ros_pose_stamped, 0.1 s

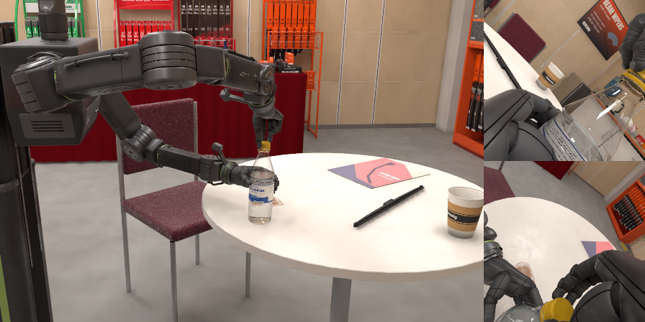R 553 -56 216, 0 -2 -100, 48 88 -1, 21, tips 15 22 104, 20 55 105, 5 58 105, -8 34 48, -18 35 43. L 552 -59 111, 15 -99 0, -99 -15 0, 56, tips 14 -6 105, 18 -74 105, 3 -74 105, -10 -75 102, -23 -74 92. Camera 364 -1242 552, 11 95 -31, 99 -11 1
right_pose: {position: {x: 0.5531, y: -0.0557, z: 0.2163}, orientation: {x: 0.246, y: 0.969, z: -0.007, w: 0.002}}
right_gripper: {position: 0.0214}
right_thumb: {thumb_x: 0.0152, thumb_y: 0.0224, thumb_z: 0.1041}
right_index: {index_x: 0.0204, index_y: 0.0547, index_z: 0.1047}
right_middle: {middle_x: 0.0048, middle_y: 0.0581, middle_z: 0.1050}
right_ring: {ring_x: -0.0081, ring_y: 0.0343, ring_z: 0.0478}
right_little: {little_x: -0.0182, little_y: 0.0346, little_z: 0.0430}
left_pose: {position: {x: 0.5522, y: -0.0594, z: 0.1112}, orientation: {x: 0.537, y: -0.461, z: 0.537, w: 0.460}}
left_gripper: {position: 0.0556}
left_thumb: {thumb_x: 0.0135, thumb_y: -0.0061, thumb_z: 0.1045}
left_index: {index_x: 0.0176, index_y: -0.0743, index_z: 0.1054}
left_middle: {middle_x: 0.0031, middle_y: -0.0744, middle_z: 0.1052}
left_ring: {ring_x: -0.0103, ring_y: -0.0746, ring_z: 0.1023}
left_little: {little_x: -0.0228, little_y: -0.0742, little_z: 0.0917}

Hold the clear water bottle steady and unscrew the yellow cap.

right_pose: {position: {x: 0.5535, y: -0.0557, z: 0.2155}, orientation: {x: 0.061, y: 0.998, z: 0.002, w: -0.001}}
right_gripper: {position: 0.0064}
right_thumb: {thumb_x: 0.0109, thumb_y: 0.0528, thumb_z: 0.0907}
right_index: {index_x: 0.0184, index_y: 0.0417, index_z: 0.1007}
right_middle: {middle_x: 0.0047, middle_y: 0.0425, middle_z: 0.0980}
right_ring: {ring_x: -0.0081, ring_y: 0.0353, ring_z: 0.0468}
right_little: {little_x: -0.0177, little_y: 0.0340, little_z: 0.0434}
left_pose: {position: {x: 0.5511, y: -0.0596, z: 0.1108}, orientation: {x: 0.535, y: -0.462, z: 0.536, w: 0.461}}
left_gripper: {position: 0.0408}
left_thumb: {thumb_x: 0.0113, thumb_y: -0.0366, thumb_z: 0.0985}
left_index: {index_x: 0.0175, index_y: -0.0558, index_z: 0.1042}
left_middle: {middle_x: 0.0033, middle_y: -0.0648, middle_z: 0.1041}
left_ring: {ring_x: -0.0105, ring_y: -0.0710, ring_z: 0.1023}
left_little: {little_x: -0.0225, little_y: -0.0712, little_z: 0.0924}
